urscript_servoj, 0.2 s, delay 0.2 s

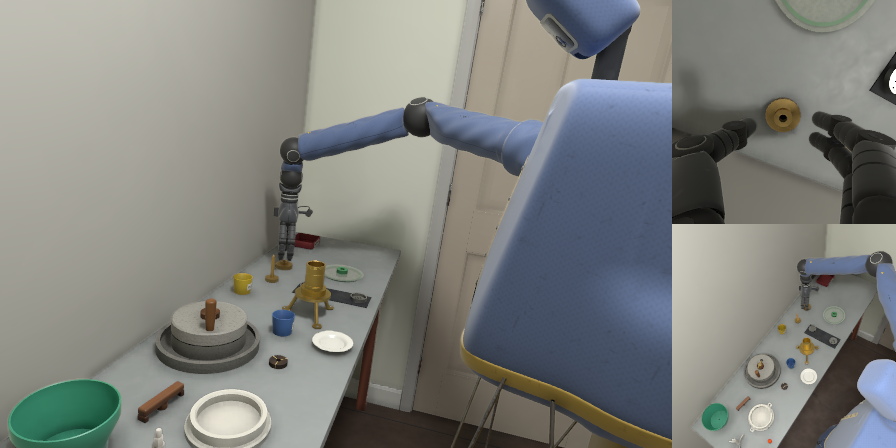R joints 101 35 -124 70 -66 18 -2, 929 -397 65, -1 1 -100, -62 78 1, 71, tips 0 -48 176, 15 46 178, -15 46 178. Torso joints 684. Base. Camera 27 869 579, 47 -84 -25, -85 -51 11
servoj([1.7585, 0.6121, -2.1656, 1.2264, -1.1561, 0.3075, -0.0413])
rq_move(135)
set_thumb([0.000, -0.048, 0.176])
set_index([0.015, 0.046, 0.178])
set_middle([-0.015, 0.046, 0.178])
set_torso([0.684])
set_base([0.000, 0.000, 0.0000])

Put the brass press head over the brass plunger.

servoj([1.7469, 0.6153, -2.1552, 1.2275, -1.1543, 0.2897, -0.0416])
set_thumb([0.000, -0.048, 0.177])
set_middle([-0.015, 0.047, 0.179])
set_base([0.000, 0.000, -0.0001])
